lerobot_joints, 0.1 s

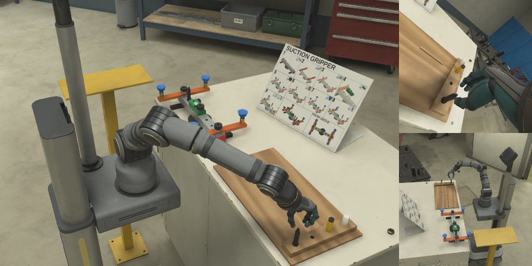R joints 89 42 41 76 3 45 -52, 385 -437 1017, 0 0 -100, 98 -20 0, 25, tips 13 21 104, 20 58 105, 5 58 105. Torso joints 577. Base. Camera -215 -1050 1885, 35 74 -57, 90 -43 1
{"j1.pos": 89.3, "j2.pos": 42.2, "j3.pos": 40.8, "j4.pos": 76.0, "j5.pos": 2.6, "j6.pos": 44.6, "j7.pos": -52.3, "grip.pos": 30, "thumb_x.pos": 13.0, "thumb_y.pos": 20.8, "thumb_z.pos": 104.2, "index_x.pos": 20.3, "index_y.pos": 58.0, "index_z.pos": 105.4, "middle_x.pos": 5.2, "middle_y.pos": 57.8, "middle_z.pos": 104.9, "t1.pos": 576.7, "forward.pos": 0.0, "left.pos": 0.0, "turn_left.pos": 0.0}

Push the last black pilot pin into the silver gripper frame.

{"j1.pos": 89.4, "j2.pos": 43.4, "j3.pos": 40.6, "j4.pos": 77.1, "j5.pos": 2.5, "j6.pos": 42.7, "j7.pos": -53.2, "grip.pos": 30, "thumb_x.pos": 13.1, "thumb_y.pos": 20.7, "thumb_z.pos": 104.2, "index_x.pos": 20.3, "index_y.pos": 57.6, "index_z.pos": 104.7, "middle_x.pos": 5.2, "middle_y.pos": 57.9, "middle_z.pos": 104.8, "t1.pos": 576.6, "forward.pos": 0.0, "left.pos": 0.0, "turn_left.pos": 0.0}
